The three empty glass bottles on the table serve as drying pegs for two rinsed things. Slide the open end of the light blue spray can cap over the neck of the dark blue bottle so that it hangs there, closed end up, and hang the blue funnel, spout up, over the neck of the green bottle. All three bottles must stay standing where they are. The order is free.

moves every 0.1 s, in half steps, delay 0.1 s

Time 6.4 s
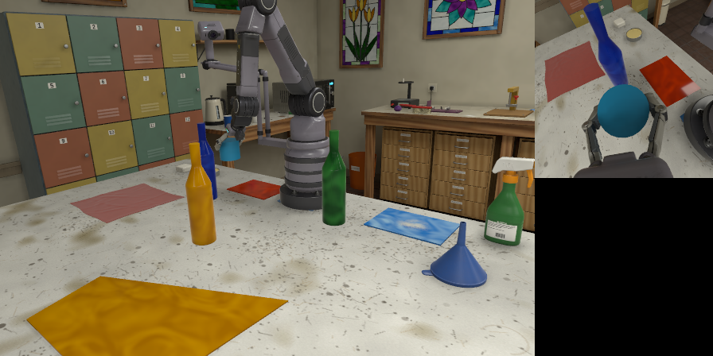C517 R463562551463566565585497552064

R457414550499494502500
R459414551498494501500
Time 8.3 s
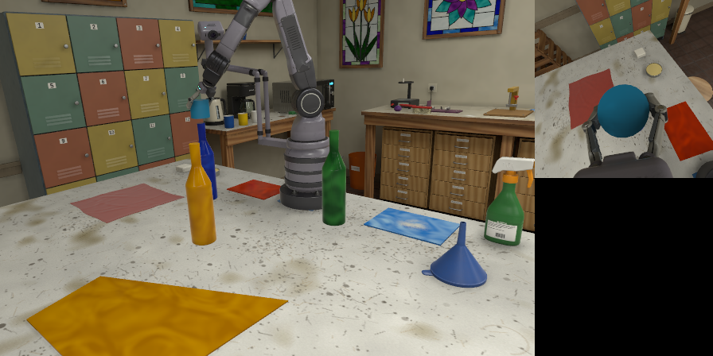C517 R438536585453567558578500563064

R501560498
R501554498
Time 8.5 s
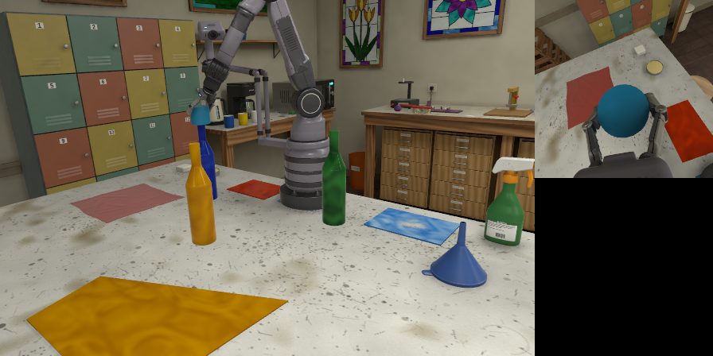C517 R437542585453567558578500563064

R500544500
R500534500
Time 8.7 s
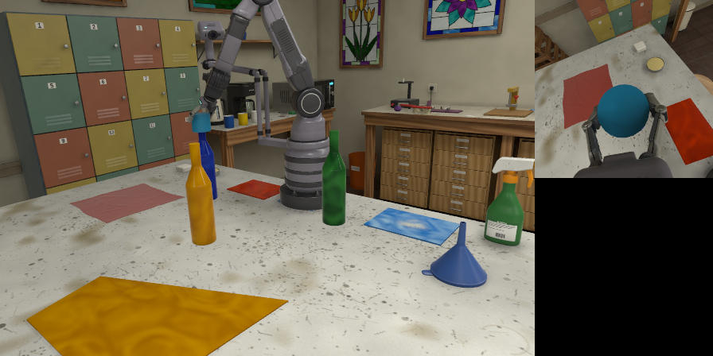C517 R437549585453567558578500563064

R502524501
R500516500
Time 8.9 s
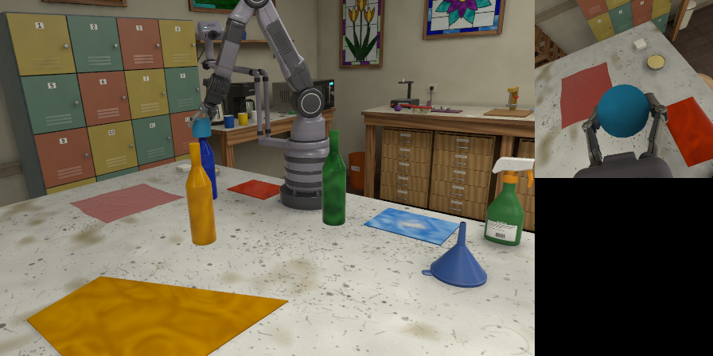C517 R437552585453567558578500563064

R500508500
hold
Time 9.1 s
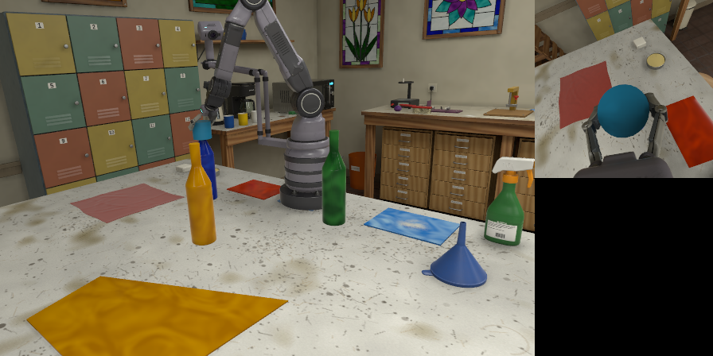C517 R438553585453567558578500563064

hold
R500500500499500498524
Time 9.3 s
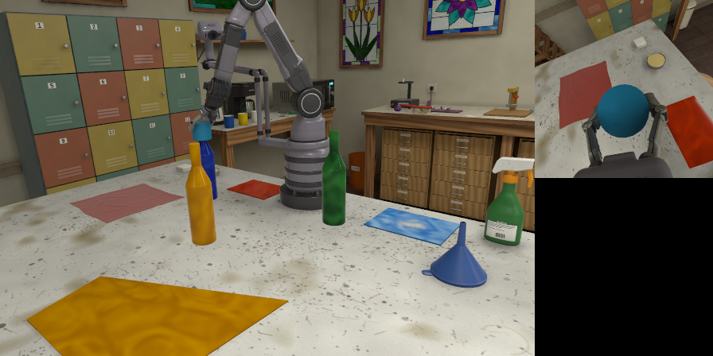C517 R438554585453567558578500563064

hold
R501498498
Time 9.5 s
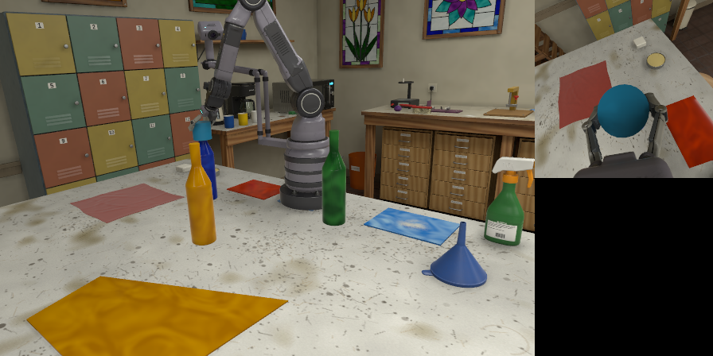C517 R438554585454567557578500563065

R503496497
R507488490
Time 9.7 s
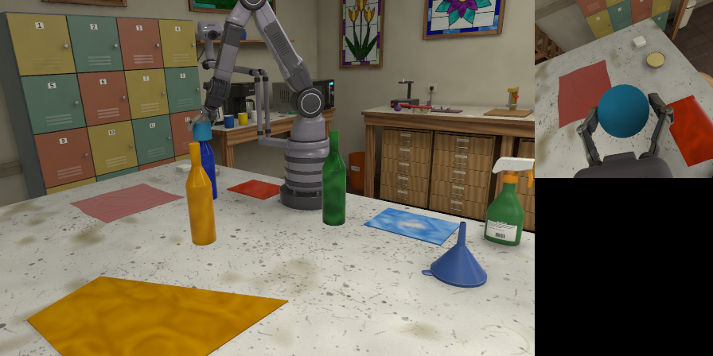C517 R438554585454568557578500563077

R514482481499502502500
R529480462499508502500
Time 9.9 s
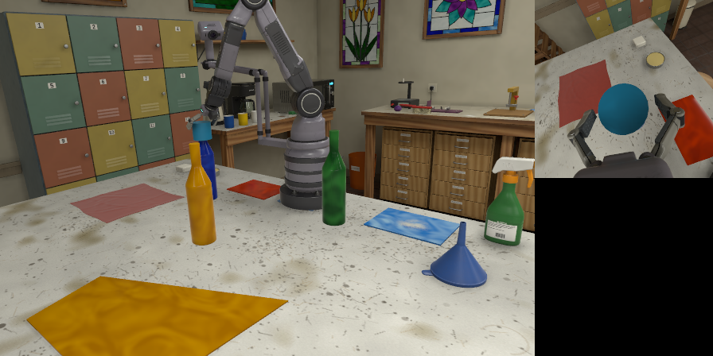C517 R438553584454568557578500563088

R547482444498516501500
R561494432494528500500
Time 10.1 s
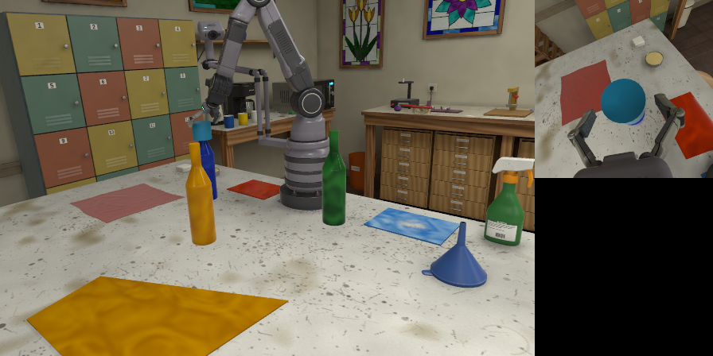C517 R441550580455567558579501561088

R570508428494536500500
R578516428496538499500
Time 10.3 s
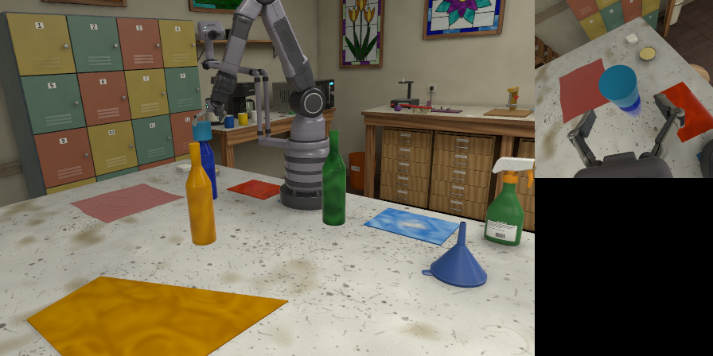C517 R447549573460569561584502553088

R581520431496538499500
R583520434498540499500
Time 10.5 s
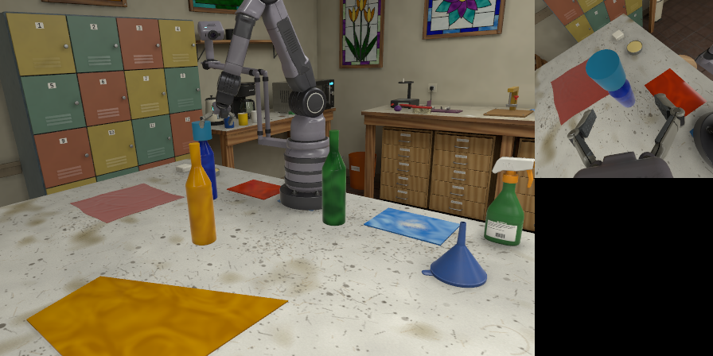C517 R456551565468570565591503541088

R583518434499540498500
R582518429501540498500
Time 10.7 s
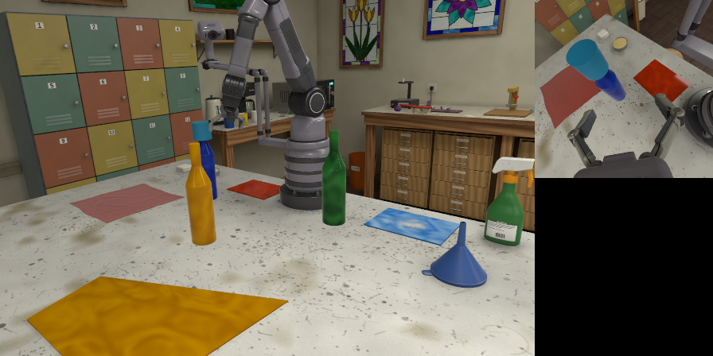C517 R465553558478570568596503528088

R581520427500540500500
R582520423498540499500
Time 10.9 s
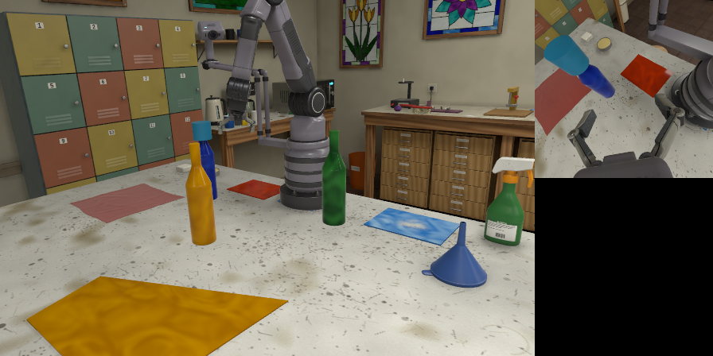C517 R473555551488570570599503514088

R580520423498540499500
R580520421498540499500
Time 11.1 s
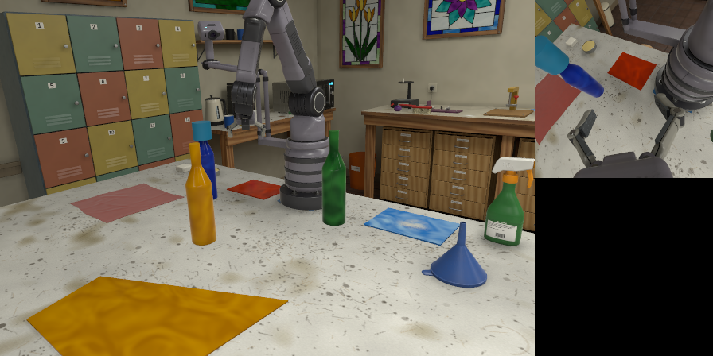C517 R484557541501571571600503496088

R578520420498540499500
R578520420498540499500
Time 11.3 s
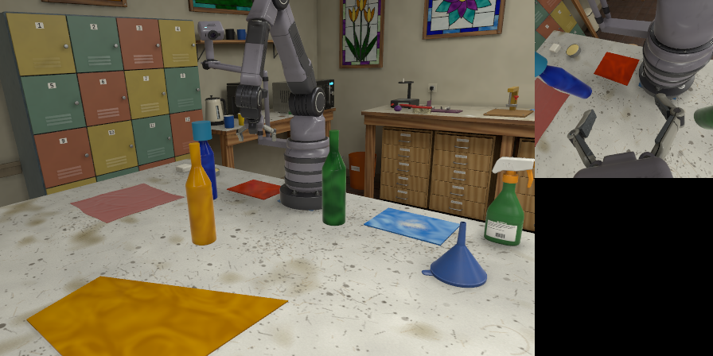C517 R491559535508571570599503486088

R578522420498540499500
R578522420496540499500
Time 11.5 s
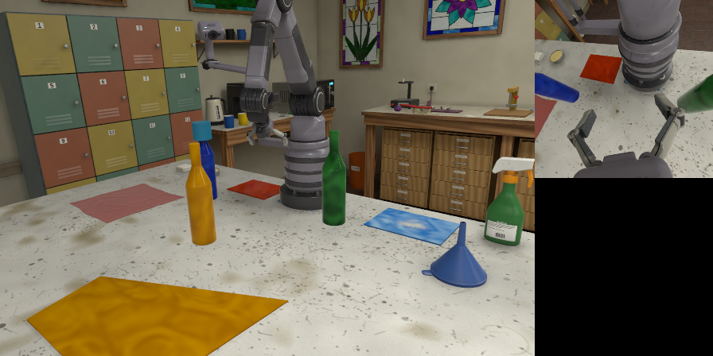C517 R499561526518571568596503472088

R578520420498540499500
R578520420498540499500
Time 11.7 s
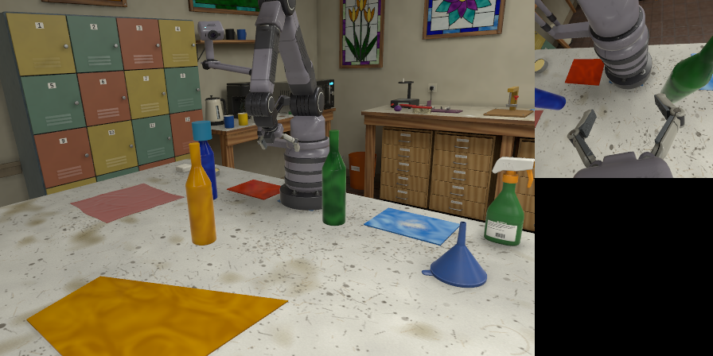C517 R508563518528572564591502459088

R578520420498540499500
R578518420498542499500
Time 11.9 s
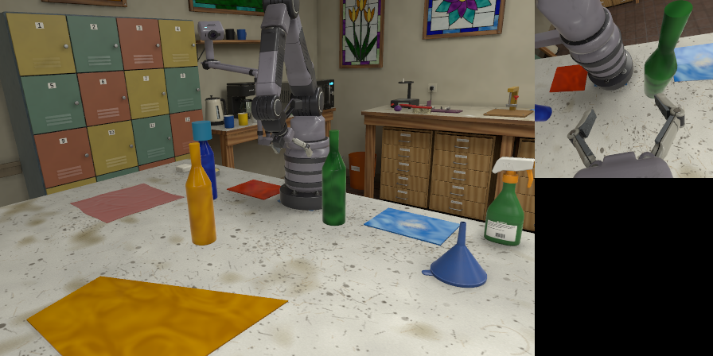C517 R519565507538572558582502443088

R578518420498542499500
R578518420498540499500
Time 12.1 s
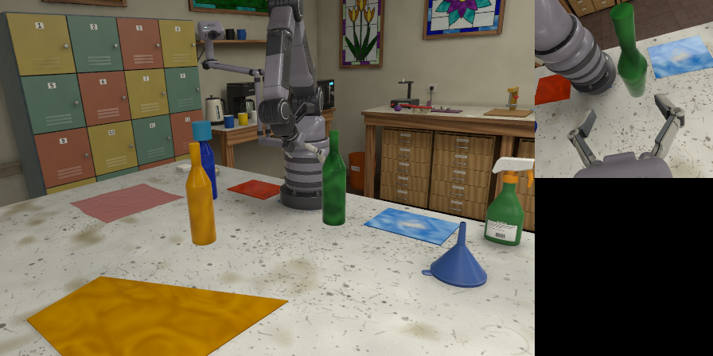C517 R525567501545572553575501434088

R579518418500540500500
R579518418499540502500
